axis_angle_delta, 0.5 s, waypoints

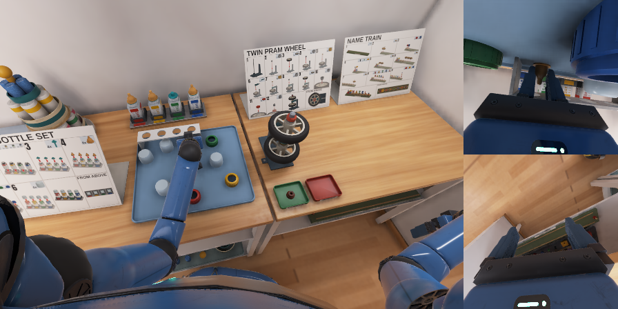R 366 -642 772, 0 0 -100, 0 100 0, 94. L 657 260 810, 77 28 -57, -34 94 0, 24. Base. Head 7 55. Camera 102 8 1509, 57 7 -82, 12 -99 0

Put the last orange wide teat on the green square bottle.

right position: 0.0 0.0 0.0
left position: -5.1 -1.8 1.2; rotation: -0.47 0.87 0.14 0.2; gripper: 2.2
base: 0.0 0.0 0.0
